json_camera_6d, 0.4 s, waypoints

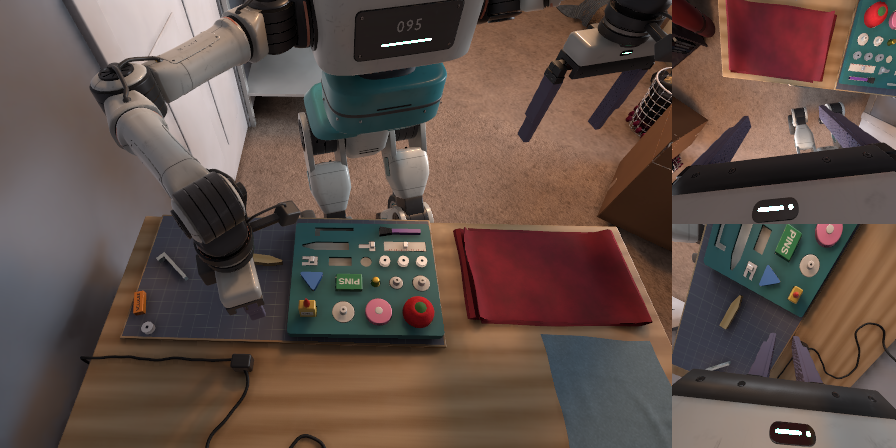R -134 127 621, 1 56 83, 33 78 -53, 30. L 394 -170 660, 0 56 83, -97 19 -13, 128. Camera 702, 0 -56 -83
{"right": {"position": [-0.134, 0.127, 0.621], "rotation": [0.944, -0.277, 0.178, 0.329, 0.781, -0.532], "gripper": 0.030}, "left": {"position": [0.394, -0.170, 0.660], "rotation": [0.230, 0.807, -0.545, -0.973, 0.191, -0.128], "gripper": 0.128}}

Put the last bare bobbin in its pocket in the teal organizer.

{"right": {"position": [-0.290, 0.152, 0.644], "rotation": [0.945, -0.274, 0.180, 0.327, 0.782, -0.530], "gripper": 0.030}, "left": {"position": [0.394, -0.170, 0.660], "rotation": [0.230, 0.807, -0.545, -0.973, 0.192, -0.127], "gripper": 0.128}}
